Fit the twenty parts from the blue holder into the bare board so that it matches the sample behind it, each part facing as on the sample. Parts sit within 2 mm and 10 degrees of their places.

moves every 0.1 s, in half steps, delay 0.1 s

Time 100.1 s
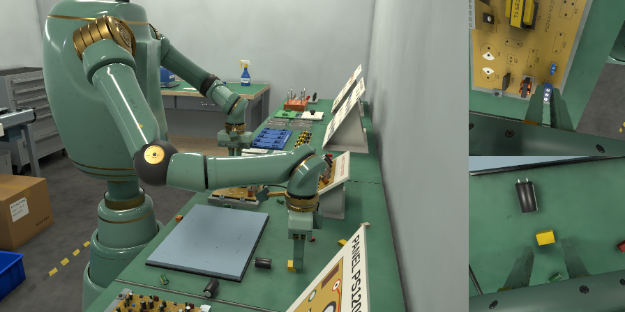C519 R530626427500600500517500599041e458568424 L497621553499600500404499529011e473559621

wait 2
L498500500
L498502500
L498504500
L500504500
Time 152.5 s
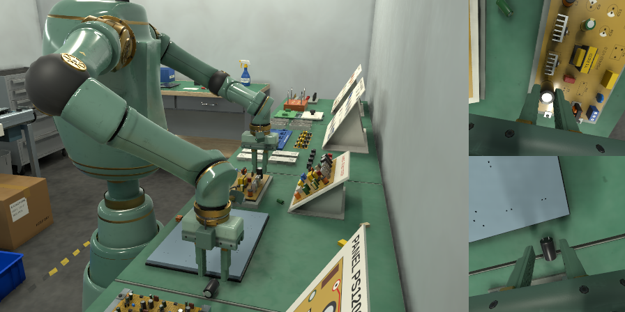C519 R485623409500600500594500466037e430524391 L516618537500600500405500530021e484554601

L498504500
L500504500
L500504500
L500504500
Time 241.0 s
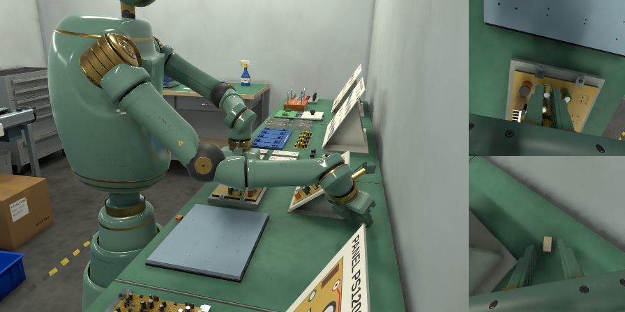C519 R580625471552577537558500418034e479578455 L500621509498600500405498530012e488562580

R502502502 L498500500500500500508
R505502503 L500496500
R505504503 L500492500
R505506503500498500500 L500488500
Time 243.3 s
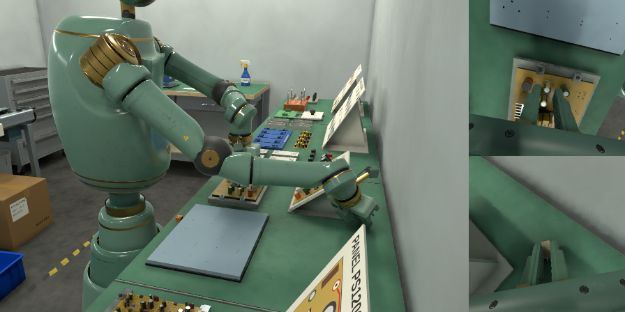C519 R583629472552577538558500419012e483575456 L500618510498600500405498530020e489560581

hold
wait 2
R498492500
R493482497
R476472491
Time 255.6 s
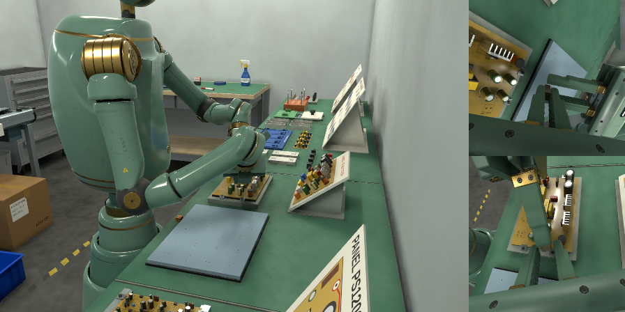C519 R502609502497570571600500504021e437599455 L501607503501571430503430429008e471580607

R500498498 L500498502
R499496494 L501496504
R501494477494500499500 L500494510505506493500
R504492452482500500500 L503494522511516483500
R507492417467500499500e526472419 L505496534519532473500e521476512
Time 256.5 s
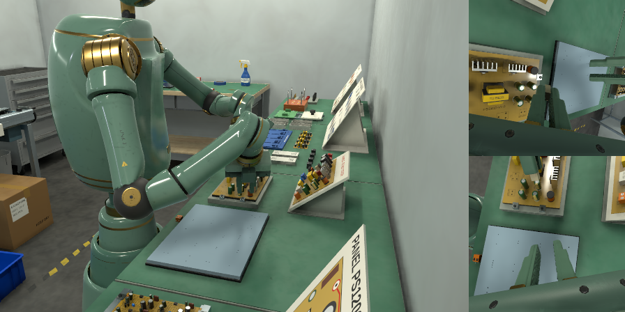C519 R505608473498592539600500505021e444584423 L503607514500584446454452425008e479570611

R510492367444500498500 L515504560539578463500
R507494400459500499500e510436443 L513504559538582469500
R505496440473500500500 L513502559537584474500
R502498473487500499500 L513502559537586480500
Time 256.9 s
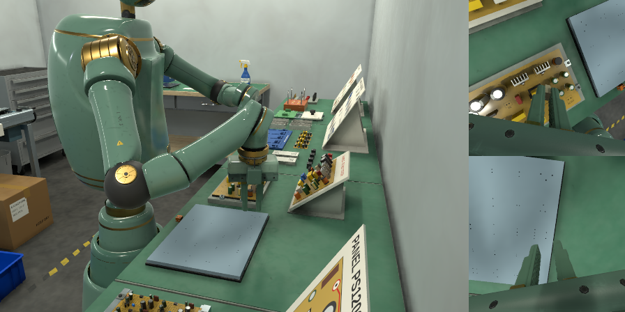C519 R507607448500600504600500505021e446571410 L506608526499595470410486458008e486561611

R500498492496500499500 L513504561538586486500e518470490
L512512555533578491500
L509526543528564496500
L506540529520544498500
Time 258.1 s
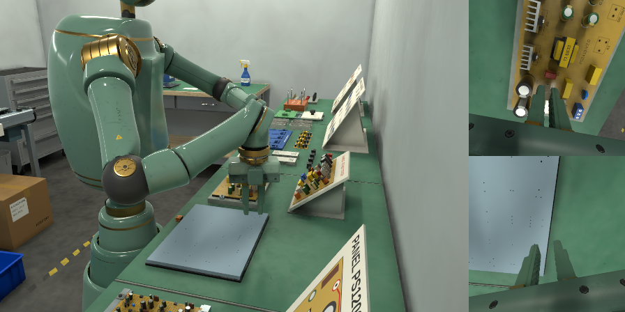C519 R507607446500600501600500505021e446571410 L509620541498600501405497530008e486561608

hold
L500500500500500502500
L500502500
L500504500
hold
L498504498
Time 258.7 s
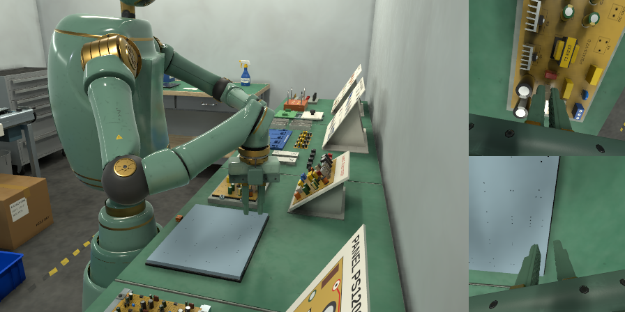C519 R507607446500600501600500505021e446571410 L509621541497600502405496530008e486561608

L498506498
L500508500
L500506500
hold
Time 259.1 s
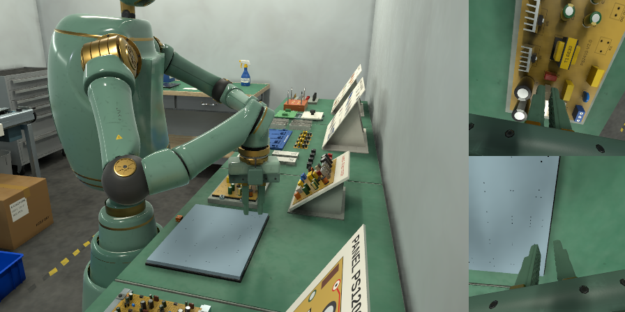C519 R507607446500600501600500505021e446571410 L509622541497600502405496530008e486562607

L500500500
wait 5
L498500500500500500515
L498500500500500500508
hold
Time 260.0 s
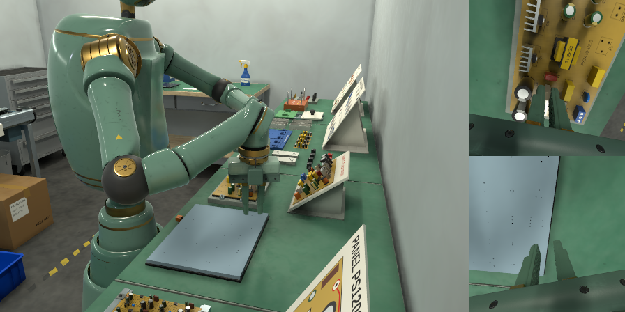C519 R507607446500600501600500505021e446571410 L509622541497600502405496530023e486562607

L500498500
L500496500
L500488500
L498476500
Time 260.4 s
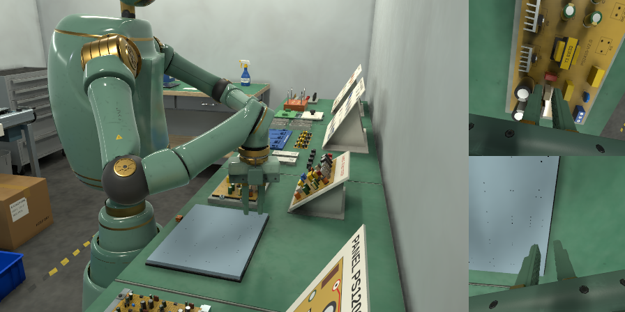C519 R507607446500600501600500505021e446571410 L509621541497600502405496530016e486561607

L499460504
L496452521
L492460549
L487476581
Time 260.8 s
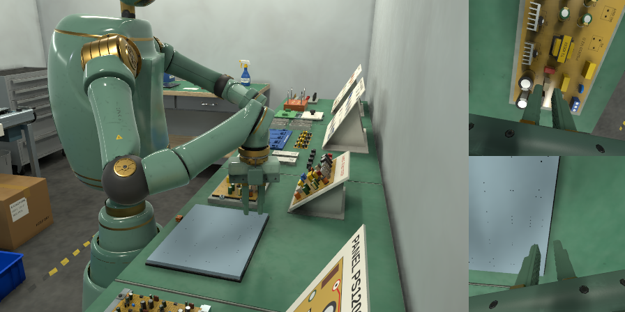C519 R507607446500600501600500505021e446571410 L509613543497600501405497530016e487556613

L483484610500500500500
L481488629
L478490636500500500500
L478490638e417484610
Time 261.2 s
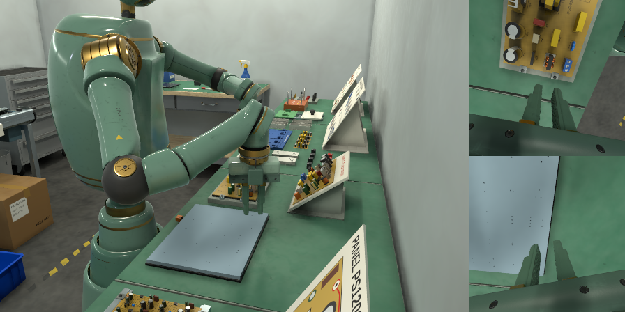C519 R507607446500600501600500505021e446571410 L505610566498600501405497530016e477552636

L478490636500500500500
L479492631
L480492619500500500500
L483492594
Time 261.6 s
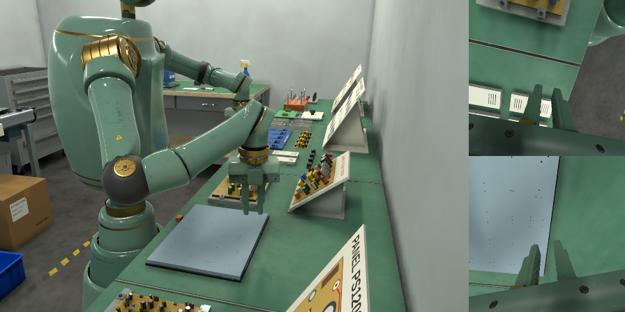C519 R507607446500600501600500505021e446571410 L501608594498600500405498530016e458547654

L490494559
L494498530502500500500
hold
hold
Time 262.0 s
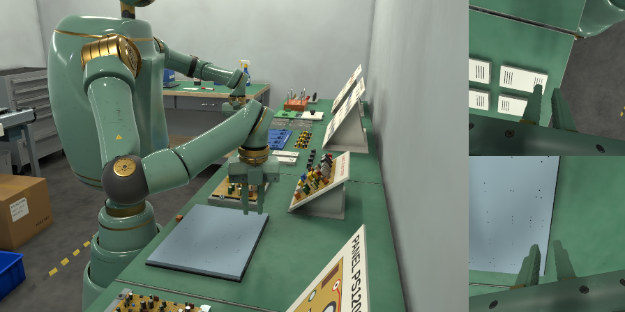C519 R507607446500600501600500505021e446571410 L499607604499600500405499530016e452544658

hold
B497500500
B486500501
B471501502
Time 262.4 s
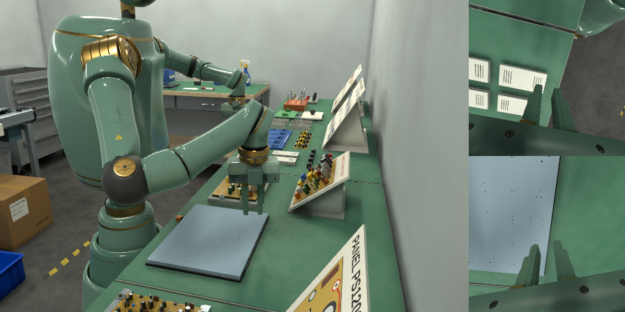C519 R506607446500600501600500505021e444571410 L498607604498600500405498530016e450544658

B458501502
B452501502
B455501502
B466501502
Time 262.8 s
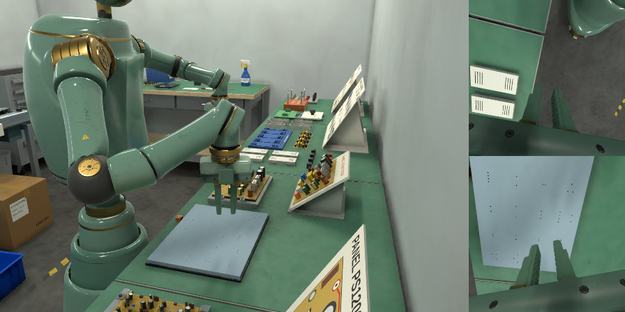C519 R486607447500600501600500505021e427571410 L478607605499600500404499529016e431544658

B482501501
hold
hold
hold
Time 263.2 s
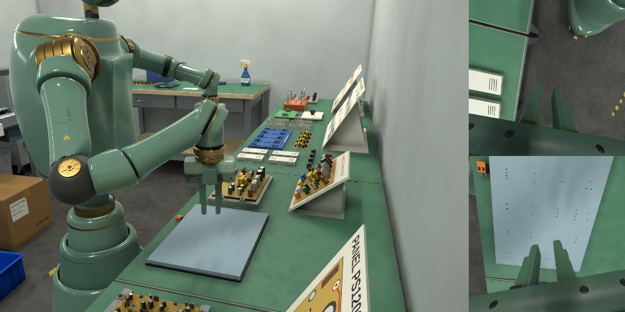C519 R483607447500600501600500506021e423571410 L474607605498600500404498529016e426544658

hold
hold
hold
hold
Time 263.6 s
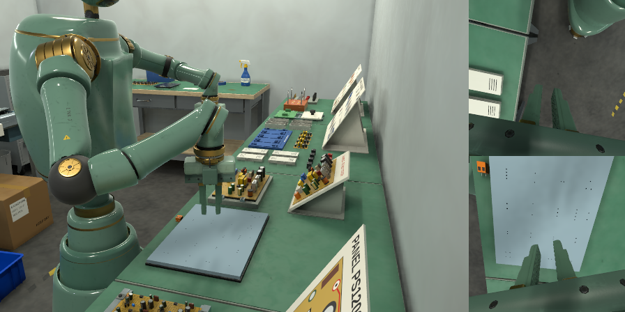C519 R483607447500600501600500506021e422571410 L474607605498600500404498529016e426544658

R498500500 L498500500
R498500500e494500509 L498502500e497494496
R500502500e488498519 Le497486495
R500500500e484494524 L500500500e496480493
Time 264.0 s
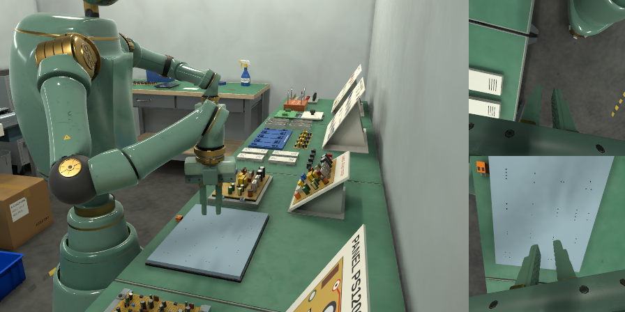C519 R483607447500600501600500506021e421570412 L474607605498600500404498529016e426542658

Re484494524 L498500498e496482491
R500498500e486492521 Le496482493
Re489492517 L500498500e497486495
Le497490496
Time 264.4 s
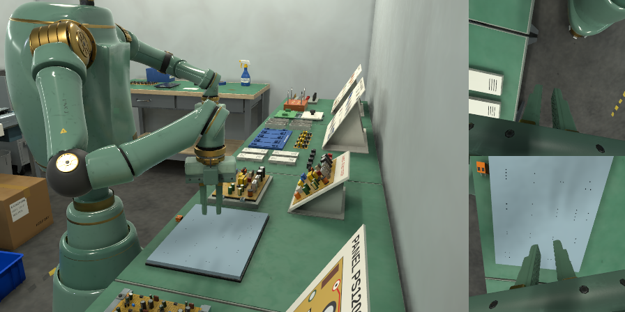C519 R483607447500600501600500506021e419569416 L474607605498600500404498529016e425539656

hold
hold
hold
hold
R495500505500494500517
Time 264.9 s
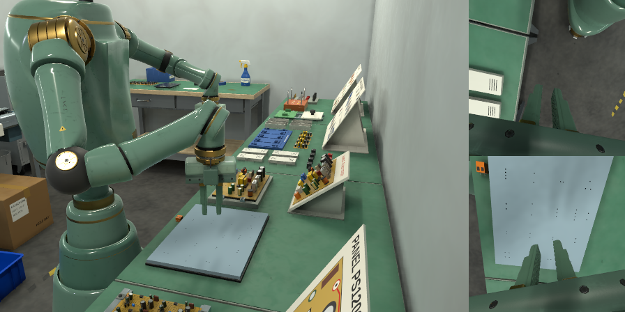C519 R483607447500600501600500506021e418568417 L474607605498600500404498529016e425538656

R489504515500484500500
R473512536500464500500
R457522558500442500500e476528523
R441530580500422500500e468538535
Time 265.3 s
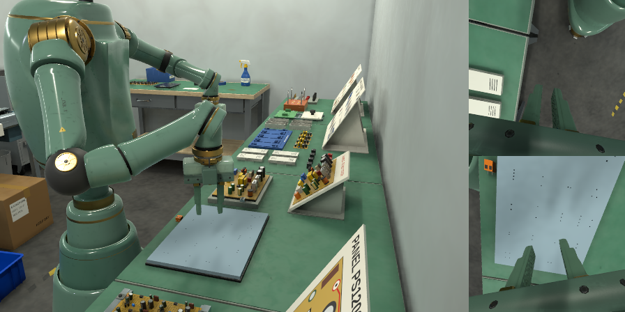C519 R479609452500600500597500524038e416571419 L474607605498600500404498529016e425538656

R433534589500410500500e466540542
R431536592500406500500e466538544
R433534589500408500500e468536543
R442530577500422500500e473528538
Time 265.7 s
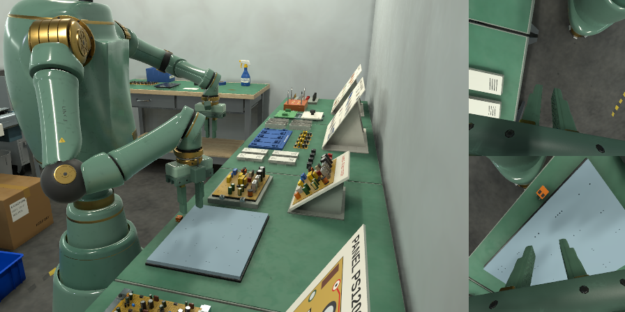C519 R466616470500600500564500577038e409579428 L474607605498600500404498529016e425538656

R455526560500440500500e479520529
R473526536502464500500e482512520
R487528517502482500500e484508513
R497526505e487506509
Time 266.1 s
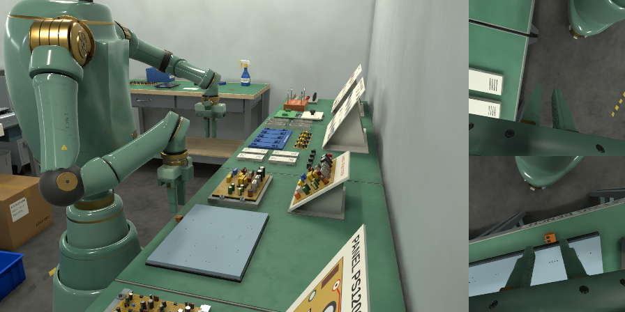C519 R458622481501600500530499595038e405582433 L474607605498600500404498529016e425538656

R500518500
hold
R500502498
hold
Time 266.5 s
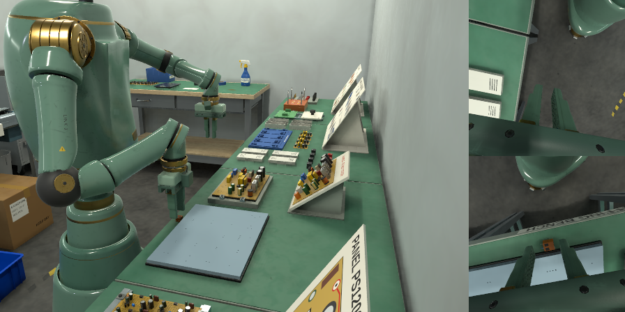C519 R458625482501600501529499596038e404583433 L474607605498600500404498529016e425538656

hold
R500498498500500500492
R499498494
R497496484
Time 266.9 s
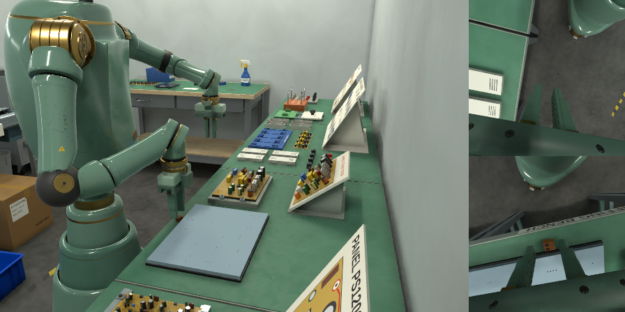C519 R457625481501600501529499596030e404583433 L474607605498600500404498529016e425538656

R493494477
R493494475
R496496478
R497502486498500502500
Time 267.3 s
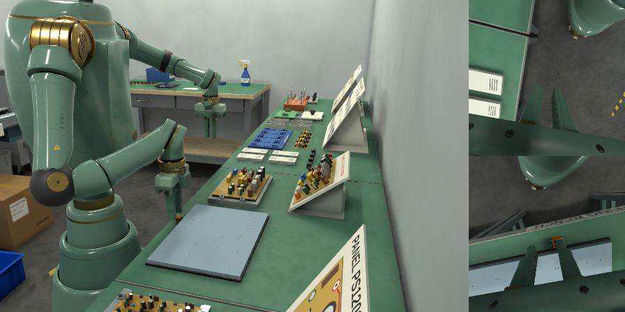C519 R456624477501600501529499596030e402580428 L474607605498600500404498529016e425538656

R498508492
R499508496500500500500
R498506498
hold
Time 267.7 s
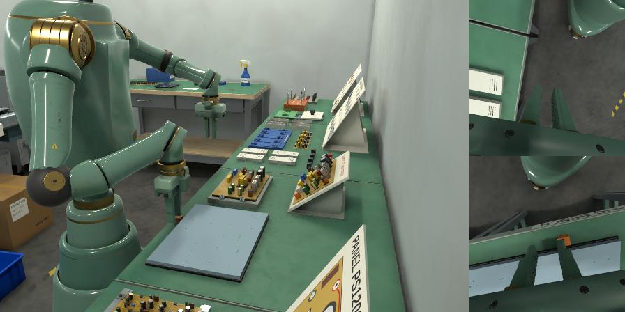C519 R456626475500600500529500596030e401580428 L474607605498600500404498529016e425538656

hold
hold
R501498504500500500508
R502496508
R503494516
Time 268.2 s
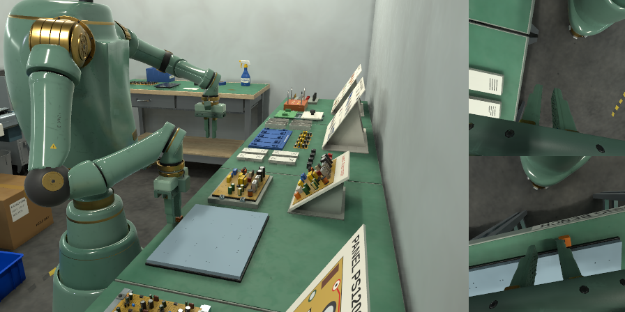C519 R456626476500600500529500596038e402580428 L474607605498600500404498529016e425538656

R505492524e511510522
R505490525e511512524
R505490524
R503498514
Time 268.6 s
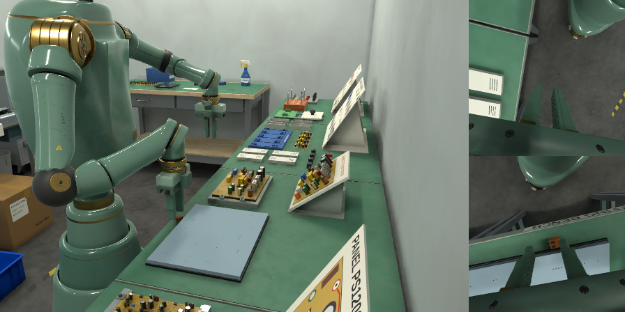C519 R457624480500600500529500596038e404582432 L474607605499600500404498529016e425538656

R502506508
R500508502
R500506500
hold
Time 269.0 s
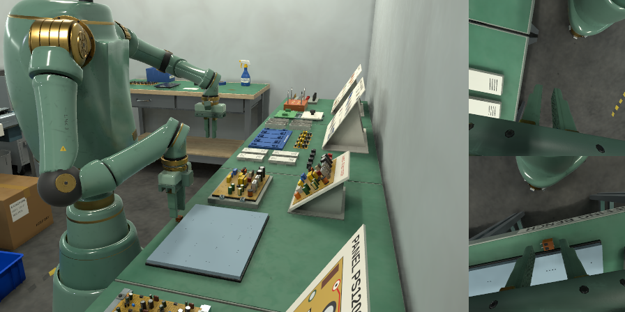C519 R458625482500600500529500596038e404583433 L474607605498600500404498529016e425538656

hold
R500500500
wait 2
R498502500
R498506500
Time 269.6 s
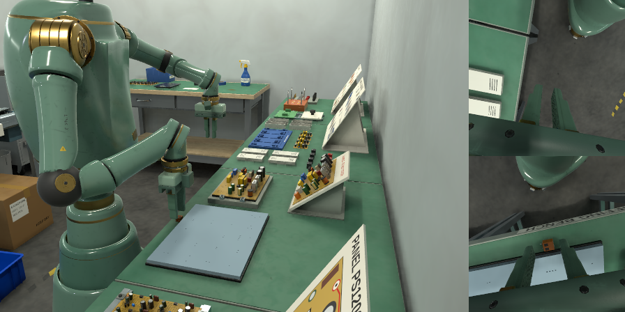C519 R458626482500600500529500596038e404583433 L474607605498600500404498529016e425538656

R498508500
R498510500
R498510498
R500510498
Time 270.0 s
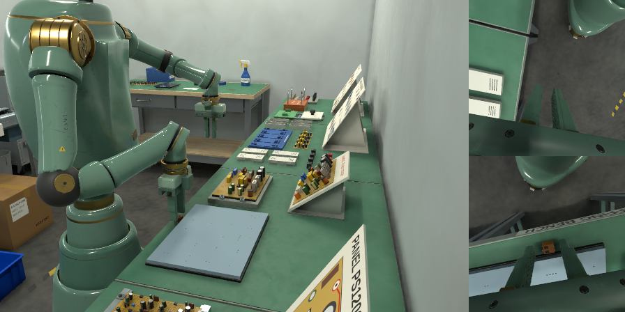C519 R457628482500600500529500596038e403583433 L474607605498600500404498529016e425538656

R500508500
R500508500
R498508500
R498508500
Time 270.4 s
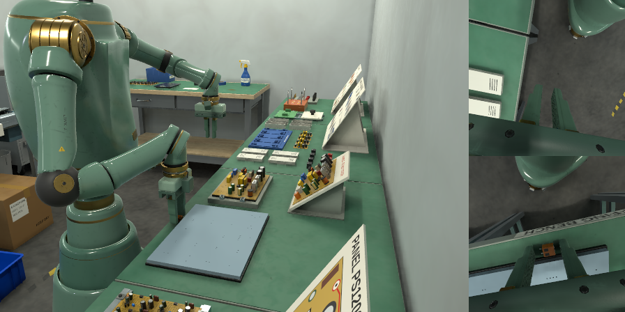C519 R457630482500600500529500596038e403583434 L474607605498600500404498529016e425538656

R500506500
hold
hold
hold
R500498500500500500479
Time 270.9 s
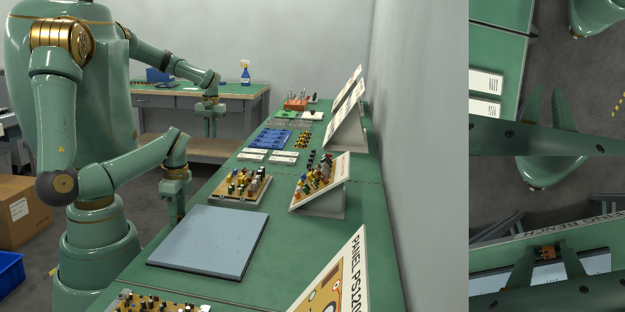C519 R458630482500600500529500596038e403583434 L474607605498600500404498529016e425538656

hold
hold
R498500500
hold
hold
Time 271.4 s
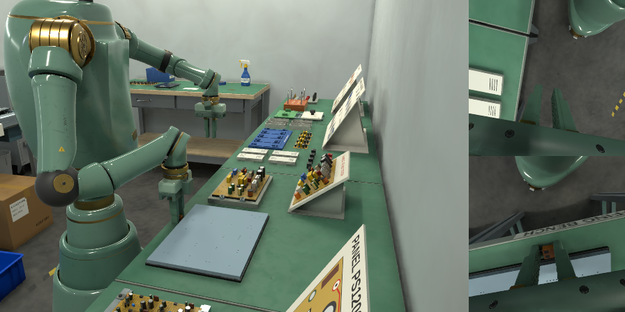C519 R457630482500600500529500596021e403583434 L474607605498600500404498529016e425538656

hold
R500492500
R500480500
R504466499e509500502
R510458500e519500504
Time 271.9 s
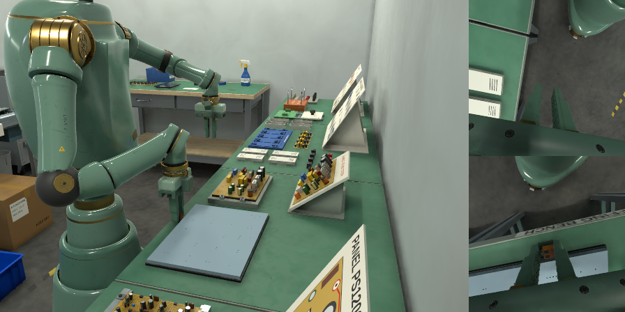C519 R458626482500600500529499596021e404583433 L474607605498600500404498529016e425538656

R525466503e530502508
R538480505e537502513
R544494505
R544498505
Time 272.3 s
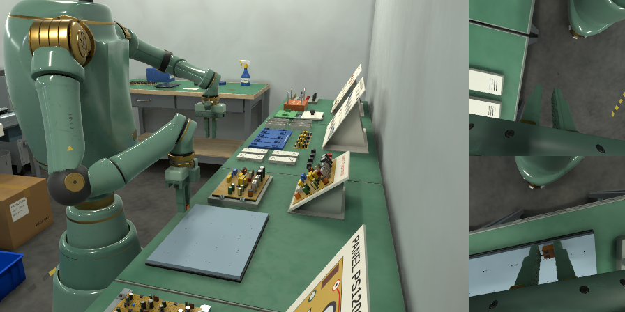C519 R465622482500600500529500596021e411583436 L474607605499600500404498529016e425538656

R534500505
R521498504
R511498502
R504502499
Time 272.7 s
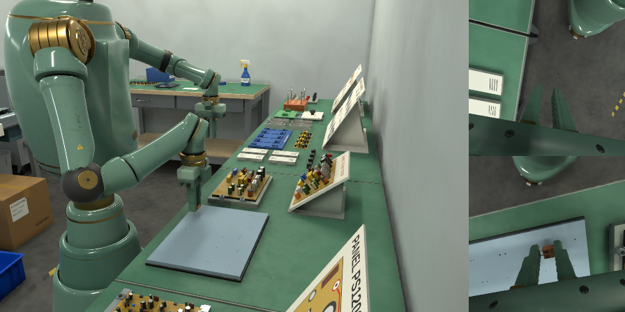C519 R470622483500600500529500596021e415583438 L474607605498600500404498529016e425538656

R500510500
R498516500
R498514500
R500510498
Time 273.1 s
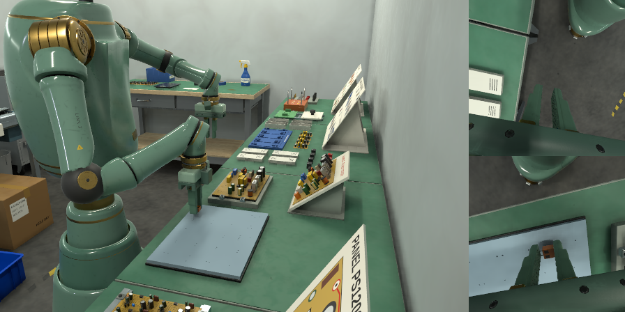C519 R470624483500600500529500596021e414584438 L474607605498600500404498529016e425538656

R500506498
hold
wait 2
R500500500
R500502500
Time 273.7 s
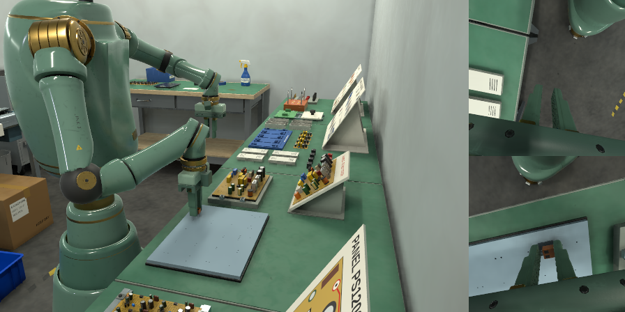C519 R470625483500600500529500596021e414584438 L474607605498600500404498529016e425538656

R500504500
R498506500
hold
R500504500
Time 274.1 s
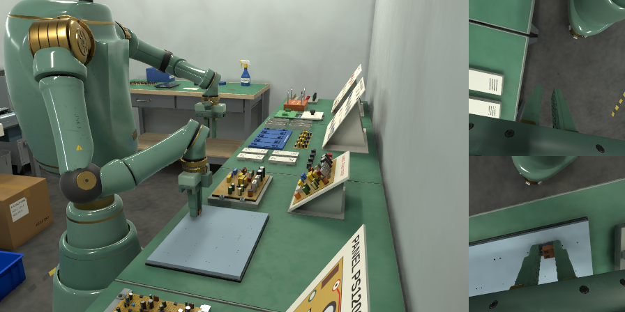C519 R470626483500600500529500596021e413584438 L474607605498600500404498529016e425538656

hold
R500502500
R500502500
R500504500
R498500500
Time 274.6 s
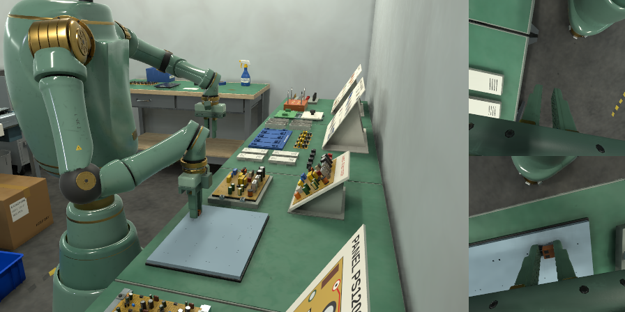C519 R470627483500600500529500596021e413584438 L474607605499600500404499529016e425538656

hold
hold
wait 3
R500500498500500500514
R500500498500500500510
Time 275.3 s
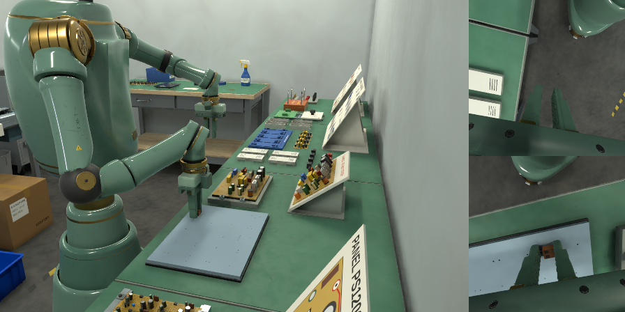C519 R470627483500600500529500596023e413584438 L474607605498600500404498529016e425538656

hold
hold
R500496500
R500488500
R500474500500504500500
